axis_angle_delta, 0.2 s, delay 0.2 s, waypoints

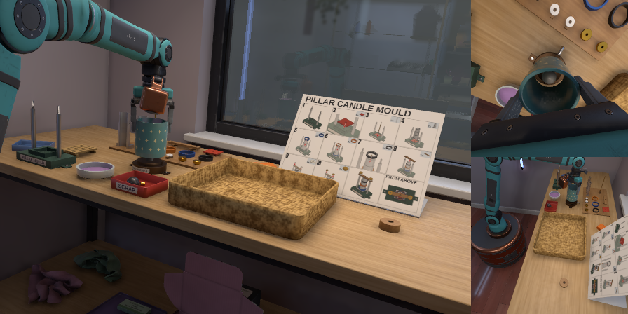R 798 112 131, -1 -1 -100, 68 -73 0, 94. Camera -238 -645 377, 88 40 -24, 43 -90 9

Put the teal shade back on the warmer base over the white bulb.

position: 0.0 -0.1 -0.8; rotation: 0.52 0.38 0.77 0.2; gripper: 8.2
